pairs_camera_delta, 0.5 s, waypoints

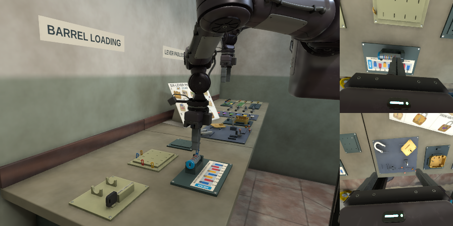R 293 -174 1146, -2 98 19, 43 -16 89, 110. L 85 109 723, -2 98 19, 44 -16 88, 1. Base. Camera 325, 3 -98 -19

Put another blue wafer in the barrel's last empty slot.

R: position x=+0 y=+0 z=+0 | L: position x=+1 y=+3 z=+1 grip=-1
